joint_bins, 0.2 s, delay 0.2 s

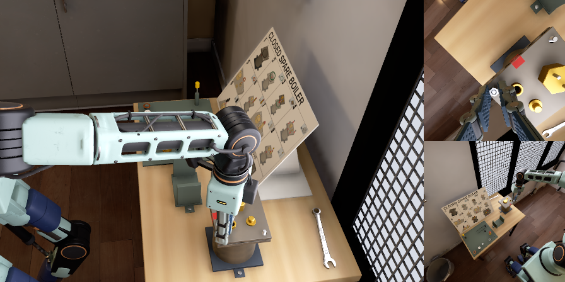R joints 59 62 71 86 -60 75 -139, 560 -183 939, 0 -1 -100, 38 92 -1, 15. Torso joints 361. Base. Camera 458 -718 1735, 8 71 -70, 100 -7 5

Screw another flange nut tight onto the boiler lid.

128 128 128 128 128 128 128 0 128 128 128 128
